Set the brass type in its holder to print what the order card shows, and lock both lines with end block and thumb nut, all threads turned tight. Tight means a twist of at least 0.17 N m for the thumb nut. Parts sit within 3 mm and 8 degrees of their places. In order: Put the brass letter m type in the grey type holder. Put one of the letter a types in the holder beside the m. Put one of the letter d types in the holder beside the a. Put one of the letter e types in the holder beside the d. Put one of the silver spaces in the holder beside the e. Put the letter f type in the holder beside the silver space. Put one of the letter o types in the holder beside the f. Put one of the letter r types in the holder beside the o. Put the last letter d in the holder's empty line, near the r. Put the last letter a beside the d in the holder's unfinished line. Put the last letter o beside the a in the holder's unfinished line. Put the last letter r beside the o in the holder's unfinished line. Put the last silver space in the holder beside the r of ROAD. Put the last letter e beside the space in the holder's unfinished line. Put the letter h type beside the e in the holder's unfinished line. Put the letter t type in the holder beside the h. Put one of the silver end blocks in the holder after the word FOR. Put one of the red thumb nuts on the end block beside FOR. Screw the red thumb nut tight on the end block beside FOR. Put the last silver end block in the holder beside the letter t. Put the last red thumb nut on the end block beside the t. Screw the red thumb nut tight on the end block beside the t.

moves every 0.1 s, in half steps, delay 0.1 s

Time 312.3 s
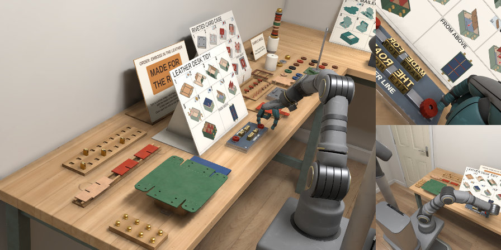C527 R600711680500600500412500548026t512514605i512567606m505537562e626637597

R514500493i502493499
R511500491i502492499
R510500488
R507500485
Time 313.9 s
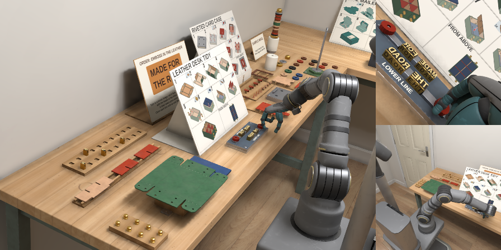C527 R602711674500600500412500548021t512514605i513559605m505537562e626633592

R479500509i499513500
R482500511i498515501
R487500518i497516501
R493500520i497512500
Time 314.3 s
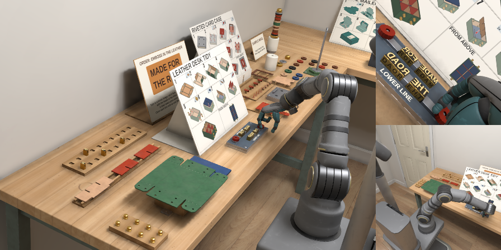C527 R599711674500600499412500547023t512514605i514562605m505537562e626634593

R496500520
R498500517i498502500
R501500514i500493500
R504498514i501491500
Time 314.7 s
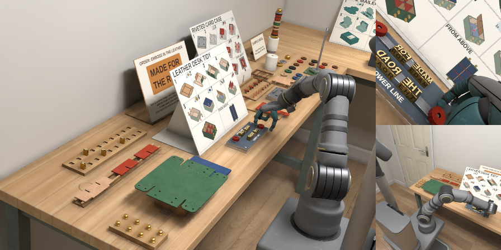C527 R598711677500600500412500547029t512514605i511574605m505537562e625635595

R507500514
R510500513i501494500
R512500510i501494500
R513500506i501494500
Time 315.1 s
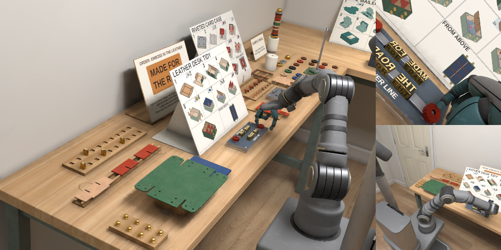C527 R598711679500600500412500547026t512514605i512568605m505537562e626636597

R514500502i501493500
R517500502
R518500497i501491499
R518500494i501489499
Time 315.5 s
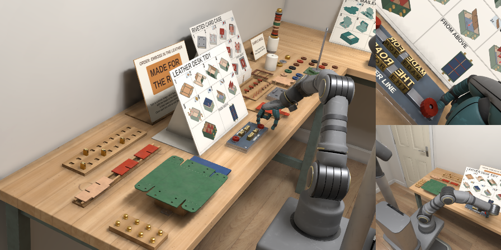C527 R600711680500600500412500547027t512514605i513569606m505537562e626637597

R512500489
R509500487i501491499
R509500484i502491499
R507500482i502490499
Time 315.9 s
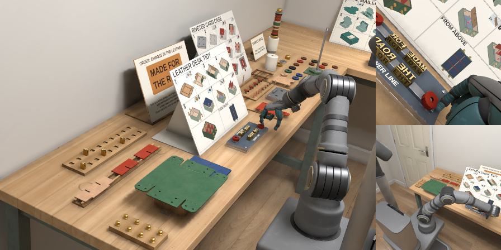C527 R603711680500600500412500548025t512514605i511566605m505537562e627636597

R501498480i503490499
R496498480
R496500483i501500500
R496500486i499506501
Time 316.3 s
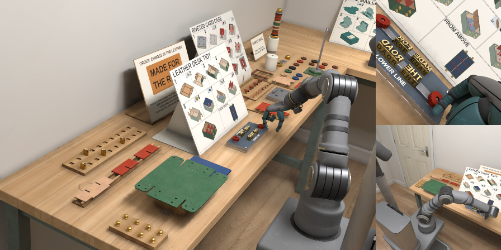C527 R604711677500600500412500548021t512514605i514557604m505537562e627635595

R492500488i499507501
R487500491i499506501
R482500493i499506501
R480500493i499507501
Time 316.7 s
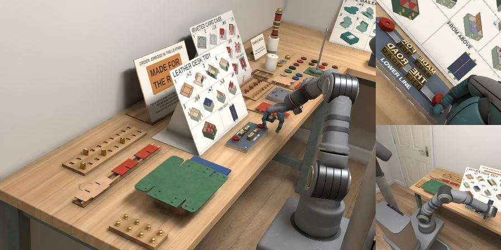C527 R603711675500600500412500548022t512514605i513559605m505537562e627634593

R480500496i499509501
R480500502i499511501
R478500505i500513501
R475500508i500515501
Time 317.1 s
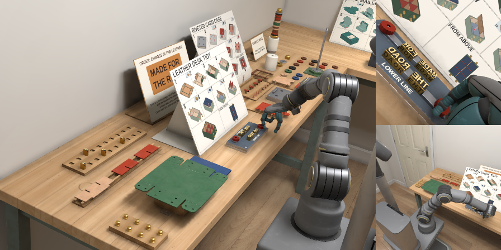C527 R601711674500600500412500548020t512514605i513557605m505537562e626634593

R480500511i499517501
R499500502500500500500i499520501
Ri498524501
Ri498526500
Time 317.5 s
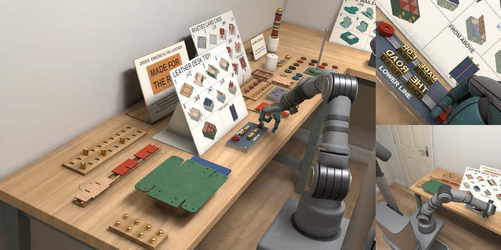C527 R600711674500600499412500548019t512514605i514553604m505537562e626634593

Ri498525499
Ri498525499
Ri498525499
Ri498526499
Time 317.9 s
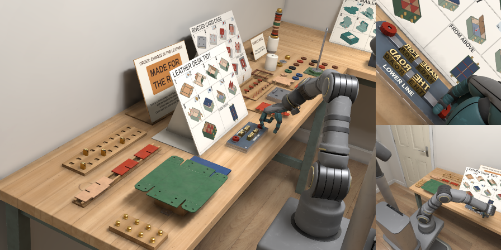C527 R601711673500600499412500548022t512514605i514559604m505537562e626634593

R493498502i497527499
R493494499i497527498
R492484501i497527498
R486476507i497527497
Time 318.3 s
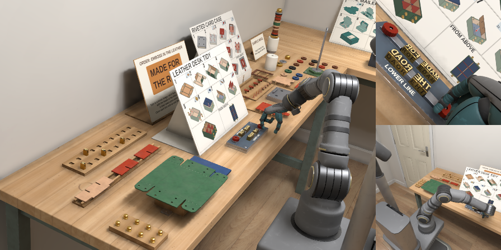C527 R601711673500600499412501548023t512514605i513562605m505537562e626633592

R472474523
R462482541
R459490544i500492501
R465494538503500500500i502480503
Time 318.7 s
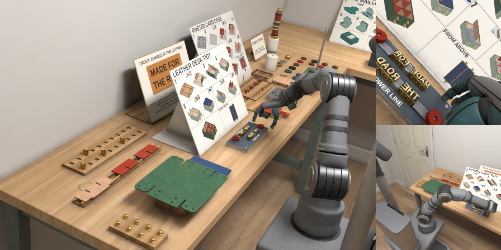C527 R597708677500600499412500548036t512514605i510587603m505537562e625634593

R476498525i502480502
hold
hold
Ri500498500
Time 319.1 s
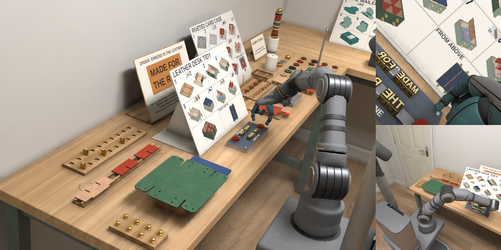C527 R594708680500600500412500548025t512514605i512566606m505537562e624636597

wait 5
R498500499
hold
hold
hold
hold
Rt500497500i501504500m500499504
Rt500490501i502512501m499501518
Rt500482500i504518500m498518535
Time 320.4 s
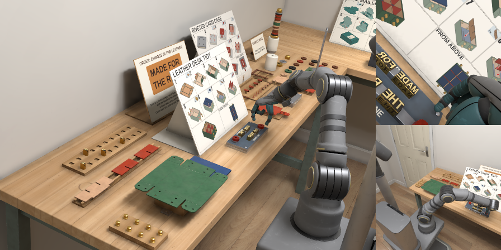C527 R594708680500600501412500548025t512513605i513565606m505537563e624636596

Rt500479498i504517499m498547537
Ri503513498m499545524
Rm500534508
Rm500516500
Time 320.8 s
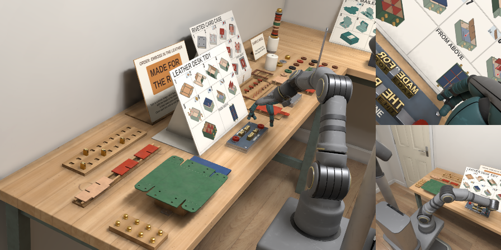C527 R594708680500600500412500548074t512493604i517586605m503573605e624636596

hold
hold
hold
Rm500501500
hold
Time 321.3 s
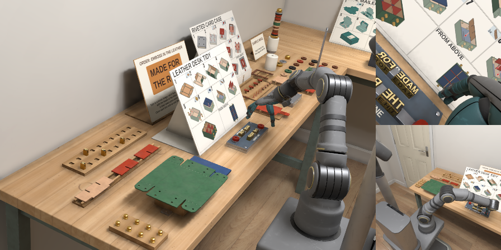C527 R594708680500600500412500548081t512490603i517589604m503589605e624636596

R500498500500498500500t500508501i500498501m500497500
R503498497500486500500t500513501i500492501m500491500
R505500497497472500500t500516501i500488501m500488500
R505500497497460500500t500514500i501488500m500488500
R504502498497456500500t500513500i501489500m500488500
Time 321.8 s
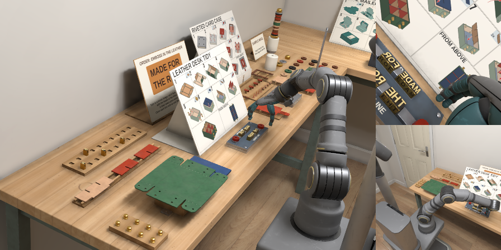C527 R594707680500600500408500540063t512504604i517579606m503579605e624637597

R501500498500454500500t500511500i500489500m500488500
R500500500500454500500t500507500i500488500m500488500
R500500500500454500500t500501500i500500499m501500500
R500500500500454500500t501506500i500499500m500500499
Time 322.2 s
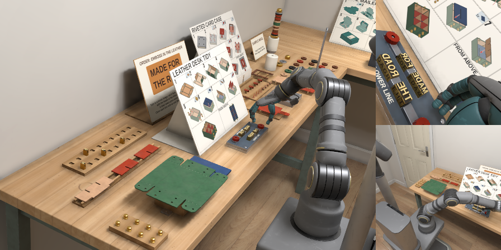C527 R594707680500600500401500515037t512516604i518565606m503565605e626641603

R500500500500454500500t501500500i500497500m500497500
R498500499500454500500i500498500m500498500
R498500499500454500500t500504499i500495499m500496500
R498500499500456500500t499500500i500497500m500497500
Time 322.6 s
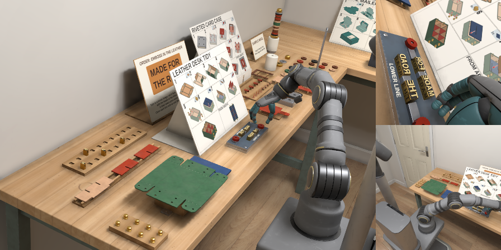C527 R594707680500600500401500489035t513516604i518564605m504564605e626647608

R500500500500456500500t500503500m500499500
R500500500500458500500t500498500m500499500
R499504502500468500500t500499500m500499500
R497508500
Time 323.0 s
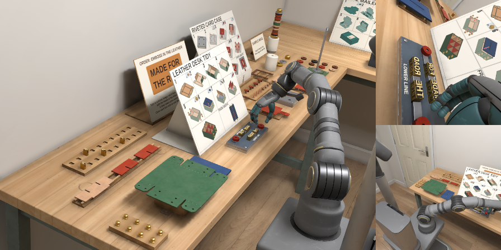C527 R595707680500600500406500466031t513518604i518561605m504562605e625654613

R498516499
R498522499
R500522500
R500516500
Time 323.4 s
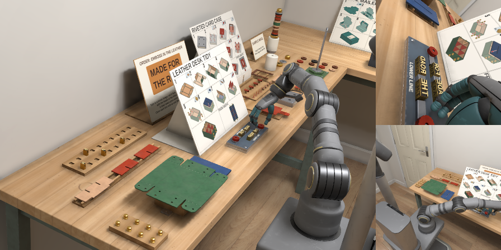C527 R594710680500600500408500461031t513518604i518561605m504561605e624658615

R500510500
hold
hold
hold
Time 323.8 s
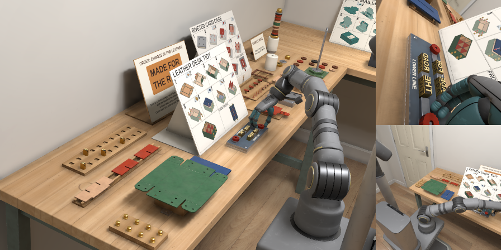C527 R594712680500600500408500461031t513518604i518561605m504561605e624658615

Rt500502500i500497500m500498500
Rt500504500i500495500m500495500
Ri500495500
Rt500504500i500499500m500495500
Rt500499500m500495500
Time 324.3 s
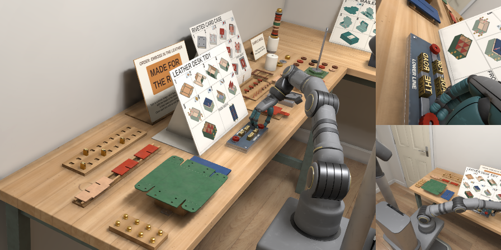C527 R594712680500600500408500461025t513520604i518558606m504557605e624658615

Rm500495500
Rm500495500
R500498500500502500500m500495500
Rm500495500
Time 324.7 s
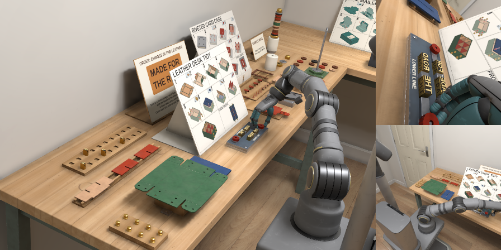C527 R594712680500600500408500461023t513519604i518558605m504552605e624658615

R500498500500504500500t500506499i500495499m500499499
R500500500500512500500t501511498i500492498m500498498
R500500500500524500500t501512498m500497498
R498500499500532500500t501512497i500492498m500496498
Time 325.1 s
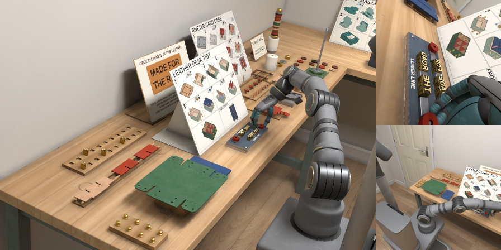C527 R594712680500600500406500465019t513522604i518556605m503550605e625657615

R498500499500538500500t501514496i500491497m500495498
R498500499500540500500t502515495i500490497
R498498499500540500500t503517494m500494497
R498498499500542500500t504519494i499490497m501493497
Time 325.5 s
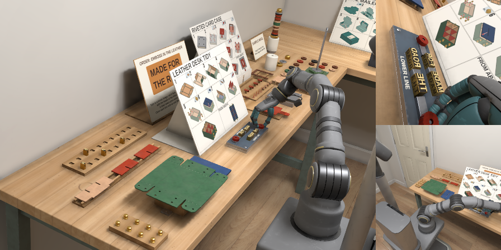C527 R595712680500600500401500485016t511523604i518553604m503550605e626651611

R498498499500542500500
R498498499500542500500
R498498499500542500500
R498498499500542500500t507520494
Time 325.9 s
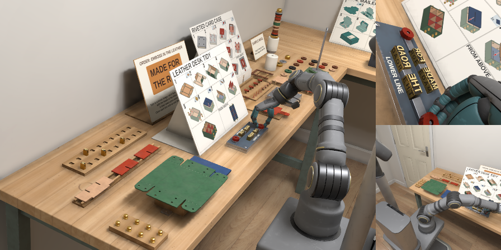C527 R595712680500600500400500507016t509523604i518552604m504550605e626645607

R498498499500542500500
R498498499500542500500t509520493
R498498499500542500500
R498498499500542500500
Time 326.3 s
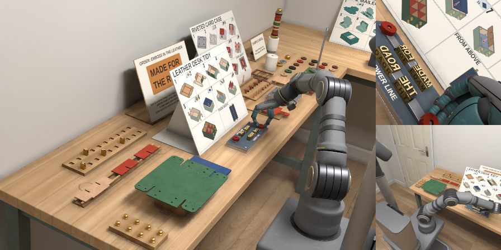C527 R595712680500600500405500530016t508523604i518552604m504551605e626641602

R498498499500542500500t511520493
R498498499500542500500
R498498499500542500500
R498498499500542500500t513520493
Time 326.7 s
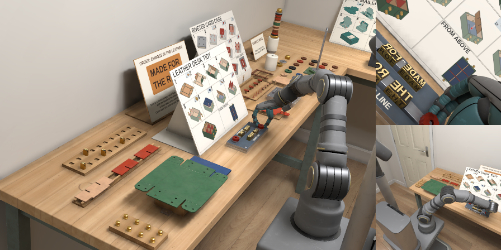C527 R595712680500600500414500551016t508524603i518552604m504551605e625637597

R498498499500540500500
R498498499500528500500
Rt515519493i499489496
R493498496498506499500
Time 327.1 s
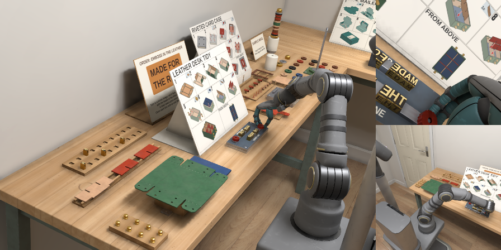C527 R595712681500600500426499567013t509526603i518554605m504548604e623634594

R491498495
Ri499488495m500496498
hold
hold
R498498499500500500500
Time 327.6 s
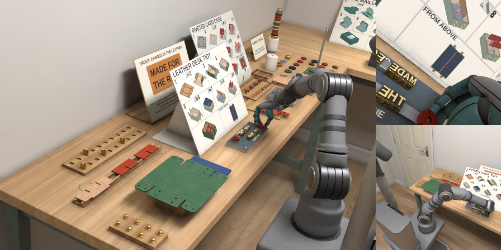C527 R596712681500600500427500568013t509525603i518554604m504547604e622634593

Rt514519493m500497499
hold
hold
hold
Rt512517493i498487496m499500500
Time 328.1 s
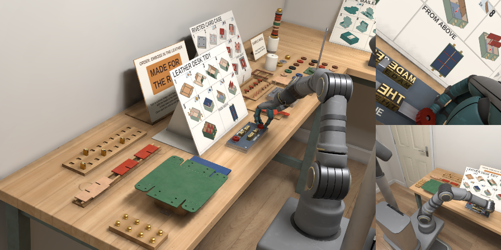C527 R596712681500600500427500568011t512526603i518554604m504546603e623634594

R491498495t506509497i499493498m499500500
R488498492t499500500i501500500m501500500
R487498491t500499500i501501500m500501500
Rt501499500i501502500m500502500
Rt503499500i500502500m500502500
Rt503499500i500503500m501502500
